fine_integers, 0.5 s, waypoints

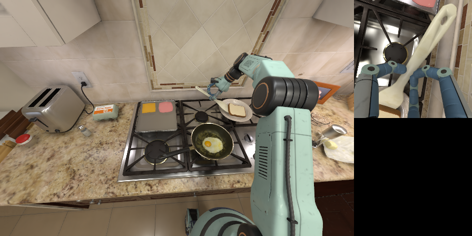R 656 57 144, 5 47 -88, 99 -14 -2, 10, tips 0 -23 132, 5 6 132, -6 6 133. Base. Head 5 50. Camera 47 216 635, 64 6 -77, 9 -100 0
65647,5691,14393,-20928,-18022,-5033,977,0,-2265,13245,479,636,13242,-553,584,13275,0,0,0,858,8736

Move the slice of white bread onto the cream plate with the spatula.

66174,9528,17931,-21190,-18255,-4623,863,0,-311,12026,-1551,-862,11018,1550,-929,10961,-11,9,0,832,8726
